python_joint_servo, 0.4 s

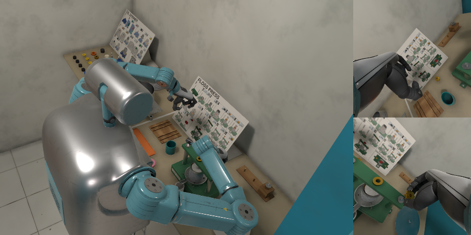R joints 72 35 -78 121 36 -92 80, 458 -103 239, 0 0 -100, 100 0 0, 22, tips 14 27 124, 24 64 125, 6 65 125. L joints 71 54 -65 116 53 -75 47, 506 216 288, 0 0 -100, -98 20 0, 23, tips 16 -20 106, 16 -74 108, 7 -44 74. Torso joints 364. Base. Camera -200 -653 1264, 45 58 -68, 84 -53 10
right.servo_j([1.248, 0.611, -1.365, 2.119, 0.629, -1.611, 1.393])
right.gripper.move(0.022)
right.move_thumb(0.014, 0.027, 0.124)
right.move_index(0.024, 0.064, 0.125)
right.move_middle(0.006, 0.065, 0.125)
left.servo_j([1.243, 0.943, -1.131, 2.024, 0.928, -1.310, 0.826])
left.gripper.move(0.023)
left.move_thumb(0.016, -0.020, 0.106)
left.move_index(0.016, -0.074, 0.108)
left.move_middle(0.007, -0.044, 0.074)
torso.move(0.364)
base.move(0.000, 0.000, 0.000)

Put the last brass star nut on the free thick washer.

right.servo_j([1.232, 0.612, -1.376, 2.112, 0.608, -1.595, 1.395])
right.gripper.move(0.008)
right.move_thumb(0.017, 0.049, 0.117)
right.move_index(0.022, 0.053, 0.122)
right.move_middle(0.006, 0.054, 0.121)
left.move_thumb(0.017, -0.021, 0.107)
left.move_index(0.017, -0.074, 0.108)
left.move_middle(0.007, -0.044, 0.075)
